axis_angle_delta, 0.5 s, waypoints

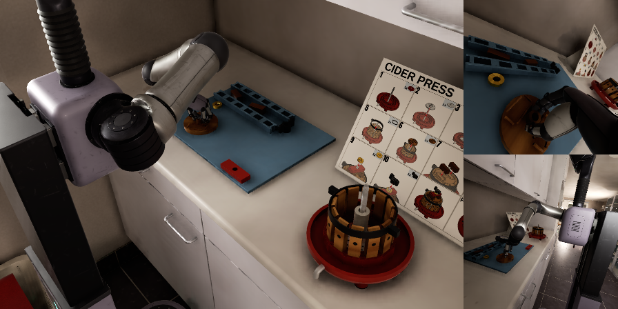R 417 141 35, 17 12 -98, 58 -82 0, 18, tips 12 19 105, 20 50 105, 6 50 106, -9 34 55. Base. Camera -233 -891 868, 46 63 -63, 78 -63 -7

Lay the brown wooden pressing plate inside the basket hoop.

position: 1.4 -6.5 3.8; rotation: 0.41 0.91 -0.05 0.2; gripper: 0.3; thumb: 0.1 1.1 -0.2; index: -0.1 -0.5 -0.2; middle: -0.1 -0.6 -0.2; ring: 0.0 0.0 -0.4
base: 0.0 0.0 0.0
